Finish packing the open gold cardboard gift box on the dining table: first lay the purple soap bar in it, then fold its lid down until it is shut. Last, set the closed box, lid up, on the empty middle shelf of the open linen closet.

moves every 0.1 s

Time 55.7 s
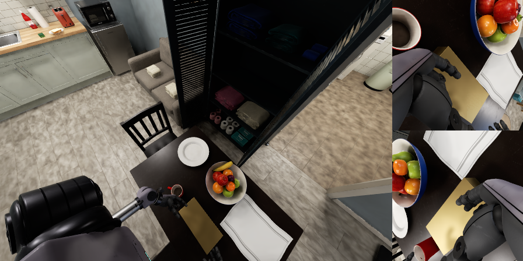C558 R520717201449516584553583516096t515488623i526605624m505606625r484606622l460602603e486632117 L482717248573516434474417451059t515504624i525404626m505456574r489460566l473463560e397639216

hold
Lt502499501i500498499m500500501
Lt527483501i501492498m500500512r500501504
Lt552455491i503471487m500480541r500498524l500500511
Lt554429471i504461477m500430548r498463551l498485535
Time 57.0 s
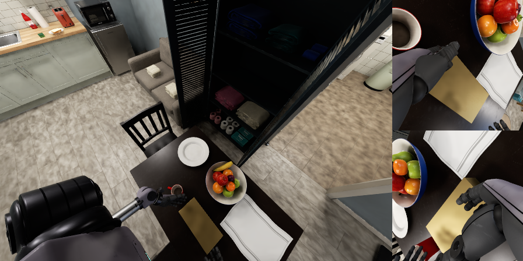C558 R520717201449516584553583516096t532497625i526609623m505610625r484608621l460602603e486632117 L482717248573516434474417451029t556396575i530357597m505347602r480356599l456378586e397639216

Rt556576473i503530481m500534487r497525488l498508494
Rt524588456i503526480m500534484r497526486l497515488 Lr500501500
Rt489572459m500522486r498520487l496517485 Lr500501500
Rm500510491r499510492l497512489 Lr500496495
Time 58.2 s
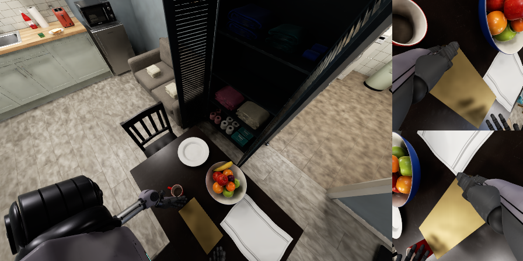C558 R518728203448516584553583517030t555604575i530643597m505654602r480645597l456620589e488637122 L482728246574516435474417451029t555396574i530357597m505347602r480360603l456378585e401642217

R498528502r500501498 L501528497
R498524502 L502524497
R496519503r500499500 L503519496
R495512506r500499501 L505512494
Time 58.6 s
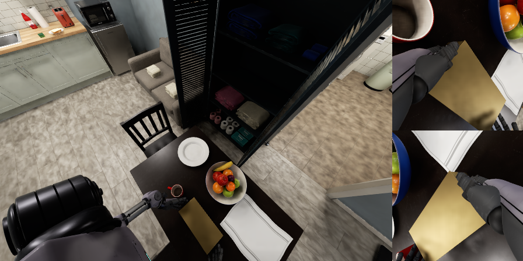C558 R517737204448516584553583517030t555604575i530643597m505654602r480645597l456620588e492642128 L483737245574516435474417450029t555396574i530357597m505347602r480358601l456378585e407647221

R494507508 L506507492
R493503508 L507503491
R493500507m500499500 L508501491499500500500r500498497
R493500507i500500501m500499501 L507500491
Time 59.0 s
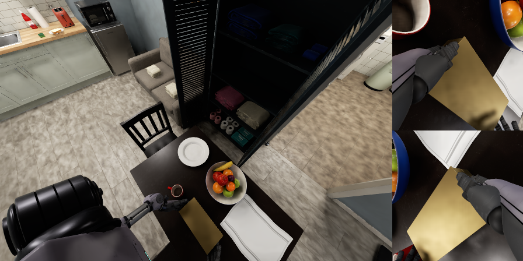C558 R515738207448518584554583515032t555604575i530644595m505657598r480647595l456620588e490643131 L485739243574519436476418449031t555396574i530356596m505344599r480354597l456378585e410647218

R495500506m500497504r500498503 L506500492r500500499
Ri500498503m500497504l500502497 Lm500504504r500503503
Ri500497503m500495506r500496505 Lm500504505r500502500
Ri499496504m500495506r500497504l500502497 Li500502502r500504503
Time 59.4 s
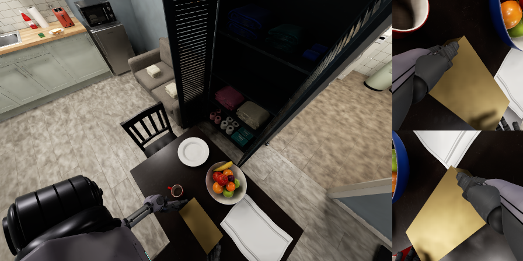C558 R515739207449520584555582514032t555604575i530645595m505657598r480647595l456621587e488643132 L485739242575520436477418447032t555396574i531355595m505343598r480353595l456378585e411647217

Ri500497503m500494507l500502496 Lr500503501
R496497504m500494507r500497504l500502496 L503498496i500503503m500505507r500504503
R496493504i500497503m500493508l500502496 L503493496i500503504m500506508r500503503
R497486504i500497504l500501496 L503486496
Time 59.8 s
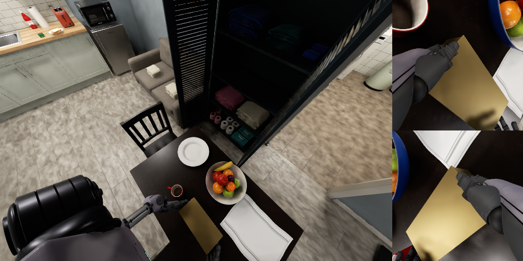C558 R515737207449520584555583514032t555604575i530645595m505657598r480647595l456621586e487642132 L485737242575520436477418448033t555396574i531355594m505342597r480353593l456378585e410646216

R498475505i499496504m500492509r501495505l500500499 L504476496i499504505r500504505
R498466506i499496505m500492510l500500499 L504468497m500507509
R499459507503498502500m500491510 L505460498m500508509r501504506
R501455510503497502500m500490511r501493506 L506456499497500497500i499505506m500508509r501504506
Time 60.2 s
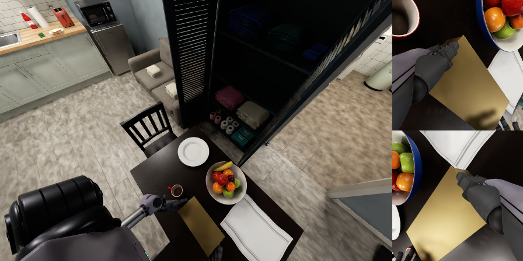C558 R515723208449520583555582514031t555604575i530644596m505656599r480646595l456622585e481636128 L486723242575520437478418448032t555396574i531355595m505343598r480353594l456378585e406641210

R505453513504497503500i499496505m500489511r501494506 L509453502497499497500i499506506m500508509r501505506
R508452517504496503500m500489511r501494506l500500501 L512452505i499506507m500510510r501505506
R512455522m500489511r501494507 L516454510497500497500i499506507m500511511r501504505
R516457527504496503500i500497503r500497504 L521456515497499496500m500511511r501505506
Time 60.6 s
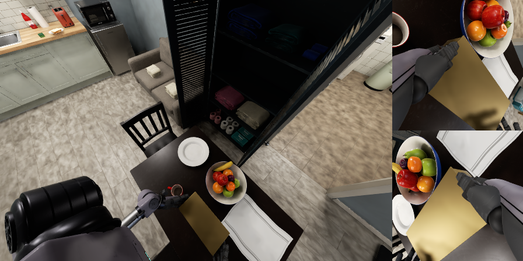C558 R521704214447520582554583515030t555604575i530643597m505655600r480645596l456622585e475632127 L490704247577521440481418447031t555396574i530356596m505345599r480354596l456378585e404636203

R521462532504496503500r500496505 L526461520i499506506m500510510
R526468536504496503500r501495506l500500499 L532468524496500496500i499506506m500510510
R529474539504496503500i500496503m500489512r501494507 L536474529m500510511r501505506
R530479540l500500499 L537479530497501496500m500511511
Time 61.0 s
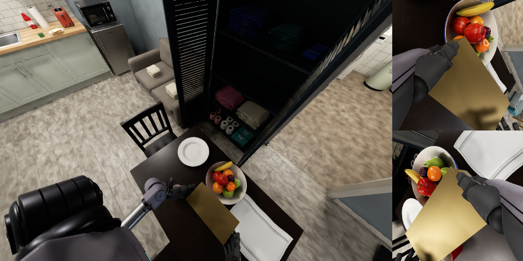C558 R533692227444520580554583516030t555604575i530643597m505655600r480645596l456622585e479640136 L501692260579520442482417447030t555396574i530357597m505345600r480355596l456378585e411642206

R531484542504497503500r501493508 L539483532497501496500r501505506
R532488543504497503500i499496505m500487513 L539488532497501496500m500511512
R532491542504497503500i500497504 L540491531497501496500m500511512r501506506
R531492542504497503500i499496504m500487514r501493508 L540492531r501506507
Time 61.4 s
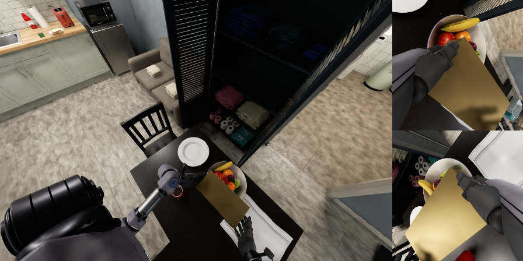C558 R548688242443520580554583517030t555604575i530643597m505655600r480645597l456622585e492651150 L516688275580520443482418446030t555396574i530357597m505345600r480355597l456378585e424651218

R530493540504497503500i499496504r501493508 L539493530497501496500i499505506m500512513
R529494540i500497504m500486514 L538495530m500513513
R529496539i500498503m500488512r501494506 L537496528i499505505
R525497536i500497504 L534496525r501505506
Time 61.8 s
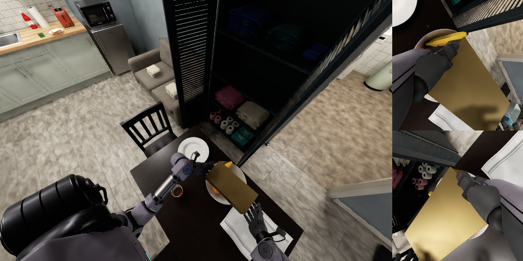C558 R562687257443521579554582518030t555604575i530643597m505655601r480645597l456622585e507657163 L529687289580521444483418446029t555396574i530358598m505346601r480355598l456378585e437657233

R517497528m500488512 L527497517
R509497520m500487513r501493507 L519498509m500513512r501506506
R501498512i500497503 L511498501m500513513r501507507
hold
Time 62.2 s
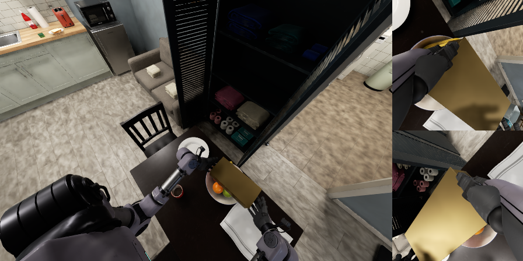C558 R567686262443521579554582518030t555604575i530642598m505654601r480645597l456622585e514658170 L534686294580521444483418446029t555396574i530358598m505346602r480356599l456378585e443658240

Rr501493507 Lr501505504
Ri500498502
Rm500487513 Lr501504504
Li500503504 B501500501
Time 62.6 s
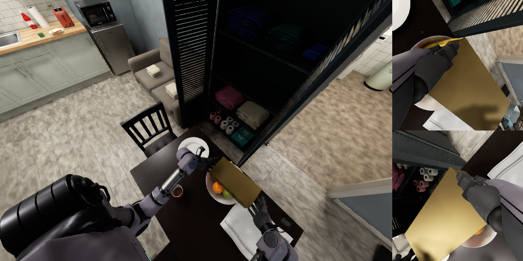C558 R567686262443521579554582517030t555604575i530642598m505654601r480644598l456622585e514658170 L534686294580521444483418446029t555396574i530358598m505346602r480356598l456378585e443658240

B506501507
Ri500499502 Li500502503m500513513r501505505 B514504515
Rm500486512 Lm500514513 B523507524
Li500502502 B532509533
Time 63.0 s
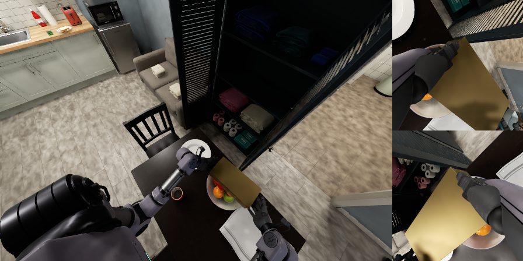C558 R567686262443521579554582517030t555604575i530643598m505654601r480644598l456622585e513658168 L534686294580521444483418446029t555396574i530357598m505346601r480356598l456378585e443658238

Rm500486513 L506498496r501505506 B539512542
Ri500499501m500485513 Lr501505506 B546514549
Rm500485514 B552516555
Ri500499500 Lr501504505 B557518561
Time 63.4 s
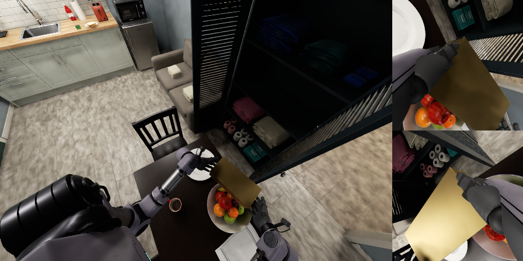C558 R567686262443521579554582517030t555604575i530643598m505653601r480644598l456622585e512658166 L534686294580521444483418445029t555396574i530357598m505346601r480356598l456378585e442658237

Rm500485514r501494507 Lm500514513 B560520565
B564522569
Li500502501 B566522570
Ri500498502 Lr501505505 B567522571
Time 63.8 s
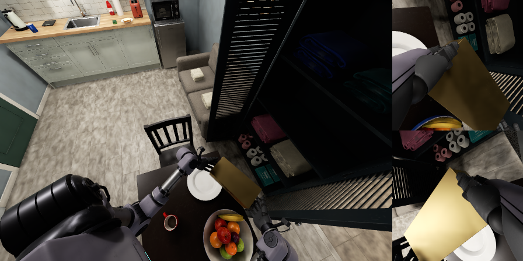C558 R567686262443521579554583517029t555604575i530643597m505653601r480645598l456622585e511658165 L534686294580521444483418445029t555396574i530358598m505346601r480355598l456378585e442658237

R495498505m500484515r501494506 Li500501501m500515514 B567522572
Rr501495506 B565522570
Ri500498502m500484515r501495506 B563521569
Rm500485515r501495505 B560520565
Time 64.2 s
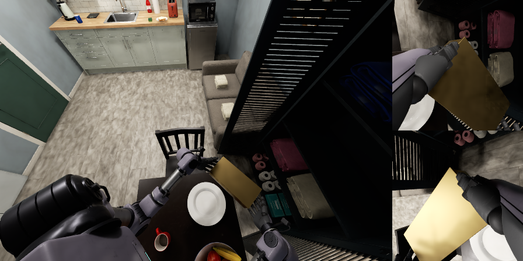C558 R567686262443521579554583517029t555604575i530642598m505653602r480645598l456622585e512658166 L534686295580521444483418445029t555396574i530357597m505346601r480355597l456378585e442658237

Rr501491509 B556518560
Rr501491508 B551516554
Rm500485514r501495504 Lm500516515 B545514548
Ri500499502m500486513 B540512543
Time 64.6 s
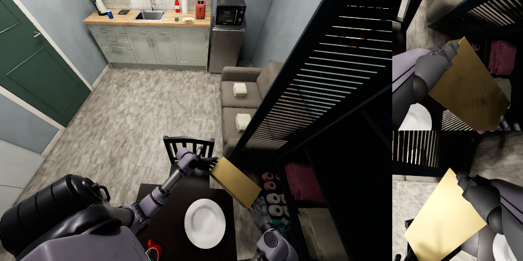C558 R567686262443521579554582517029t555604575i530641598m505653602r480643599l456622585e512658167 L534686294580521444483418445030t555396574i530357597m505346601r480355598l456378585e442658238

B531510534
Ri500500501m500486513r501495505 B523507525
Ri500501500m500486513r501494506 B516504517
Lr501504504 B508501507
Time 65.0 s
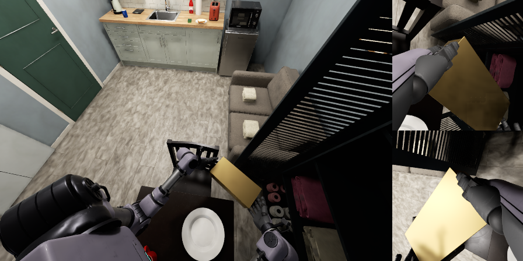C558 R567686262443521579554582518030t555604575i530643597m505654602r480644598l456622585e514658169 L534686295580521444483418445030t555396574i530357597m505346601r480355598l456378585e443658239

Lm500516516 B505498498
Ri500500499 Li500501501 B511494489
Ri500500499m500485513 Lm500517516 B521488481
Rr501494507 Lm500515514 B531482473
